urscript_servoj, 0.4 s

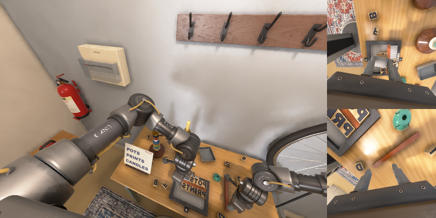R joints 65 48 -115 114 -54 -32 95, 328 -316 74, 0 0 -100, 82 -58 0, 60. L joints 82 -9 -117 100 -66 -12 85, 359 -27 163, 0 0 -100, 92 -40 0, 33. Torso joints 938. Base. Camera 127 17 829, 75 15 -65, 19 -98 0
servoj([1.1269, 0.8336, -2.0123, 1.9894, -0.9443, -0.5660, 1.6554]) # right
rq_move(117) # right
servoj([1.4381, -0.1616, -2.0418, 1.7439, -1.1477, -0.2045, 1.4829]) # left
rq_move(179) # left
set_torso([0.938])
set_base([0.000, 0.000, 0.0000])

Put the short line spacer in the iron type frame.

servoj([1.1272, 0.8337, -2.0124, 1.9917, -0.9452, -0.5677, 1.6576]) # right
servoj([1.4311, -0.1624, -2.0462, 1.7392, -1.1467, -0.2119, 1.4888]) # left
rq_move(254) # left
set_base([0.000, 0.000, 0.0002])
